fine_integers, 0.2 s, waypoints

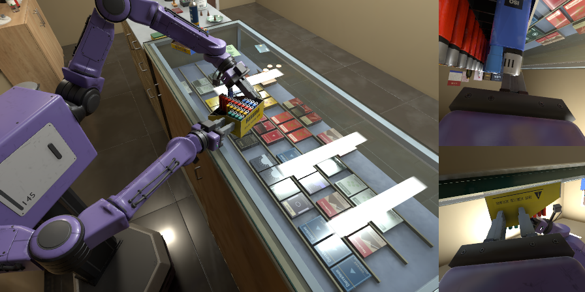R 504 380 48, 33 91 -24, -94 34 0, 30. L 557 522 76, 76 -27 -58, 34 94 0, 1. Camera 713 -196 610, -26 63 -74, 94 33 -5
50414,37981,4845,-10874,15585,8535,2995,55744,52219,7608,3841,21682,-1910,132

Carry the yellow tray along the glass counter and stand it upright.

50365,38039,4592,-10899,15597,8510,2997,55696,52224,7401,3851,21702,-1918,1625
